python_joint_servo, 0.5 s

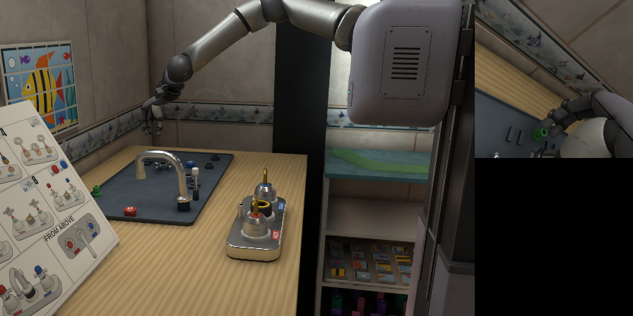R joints 115 34 28 77 82 33 -104, 630 -277 107, -1 0 -100, 92 -39 -1, 22, tips 13 22 105, 20 57 106, 5 57 106, -8 34 55. Torso joints 825. Base. Camera 183 861 396, 17 -94 -29, -98 -18 1
arm.servo_j([2.005, 0.601, 0.488, 1.348, 1.425, 0.575, -1.812])
arm.gripper.move(0.022)
arm.move_thumb(0.013, 0.022, 0.105)
arm.move_index(0.020, 0.057, 0.106)
arm.move_middle(0.005, 0.057, 0.106)
arm.move_ring(-0.008, 0.034, 0.055)
torso.move(0.825)
base.move(0.000, 0.000, 0.000)

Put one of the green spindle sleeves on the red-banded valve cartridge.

arm.servo_j([1.646, 0.586, 0.730, 0.810, 1.808, 0.493, -2.498])
arm.move_ring(-0.008, 0.034, 0.056)
